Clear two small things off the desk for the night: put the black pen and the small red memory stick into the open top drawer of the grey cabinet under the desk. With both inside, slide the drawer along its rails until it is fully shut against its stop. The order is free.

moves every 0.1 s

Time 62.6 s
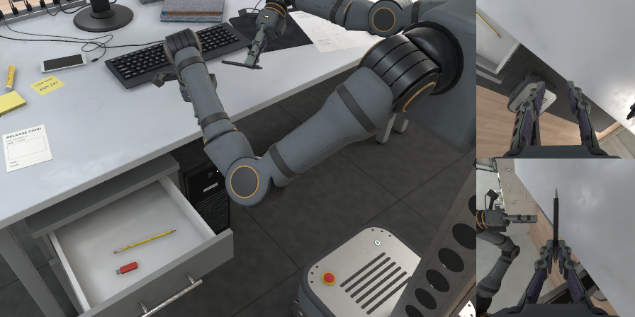C544 R509656511459555427525584549008e595617500 L481663464516596524516473595040e508641383

L524468565515508499500
L523471566514507499500
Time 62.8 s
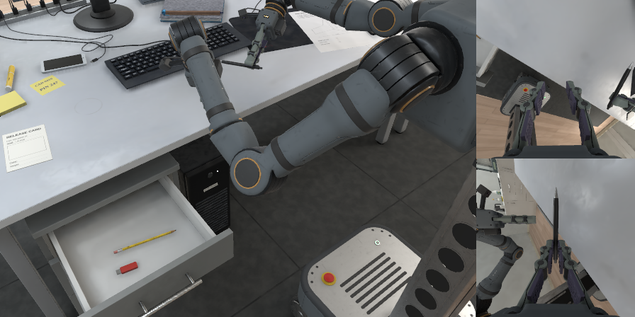C544 R509656511459555427525584549008e595617500 L484659475518593532520465592040e510644393

L522472567513507500500
L522474567512506500500
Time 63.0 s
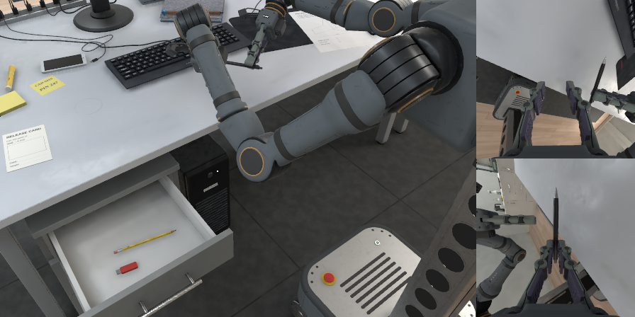C544 R509656511459555427525584549008e595617500 L487655483519591536522460589040e513646405

L522474565511506500500
L519478554509505500500
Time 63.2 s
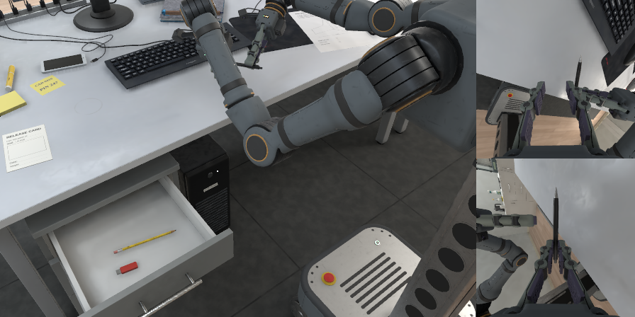C544 R509656511459555427525584549008e595617500 L490651495521589541525455585040e517646416

L516482541507504500500
L510489525
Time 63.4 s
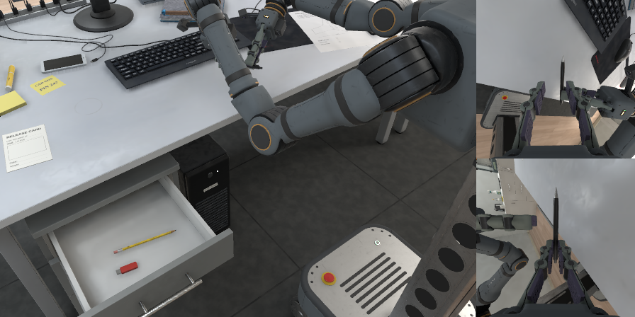C544 R509656511459555427525584549008e595617500 L493648503522587544528451583040e519645423

L506493513
hold
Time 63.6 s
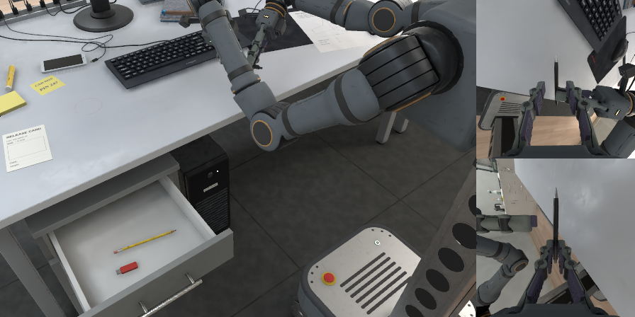C544 R509656511459555427525584549008e595617500 L494647506523586545528450582040e521644426

hold
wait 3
L500500499
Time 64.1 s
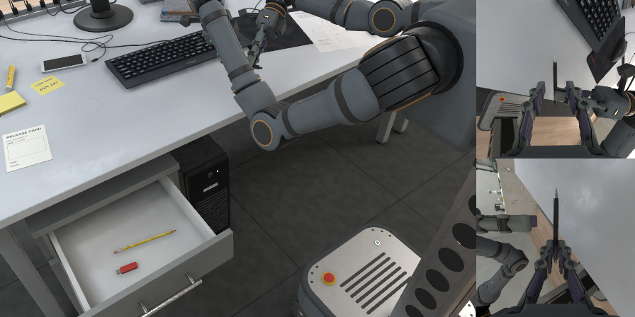C544 R509656511459555427525584549008e595617500 L494647506523586545528450582040e521644426

hold
hold
